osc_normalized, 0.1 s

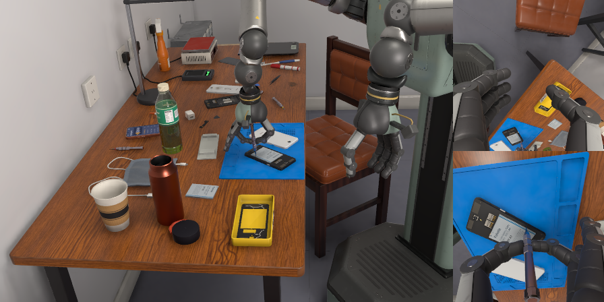R 497 -181 60, -4 -6 -100, 83 -56 0, 5, tips 0 -13 129, 23 81 144, 0 10 131, -23 81 144. L 472 292 216, 18 0 -98, 98 -2 18, 52, tips 0 36 145, 23 -34 146, 0 -34 146, -23 -34 146. Base. Camera 1056 971 770, -33 -80 -49, -90 42 -8

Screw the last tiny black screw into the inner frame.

[0.000, 0.000, -0.006, 0.000, 0.000, 0.000, 1.00, 0.000, 0.000, 0.000, 0.000, 0.000, 0.000, 0.000, 0.000, 0.000, 0.000, 0.000, 0.000, 0.000, 0.000, 0.000, 0.000, 0.000, 0.000, 0.17, 0.000, 0.000, 0.000, 0.000, 0.000, 0.000, 0.000, 0.000, 0.000, 0.000, 0.000, 0.000, 0.000, 0.000, 0.000]
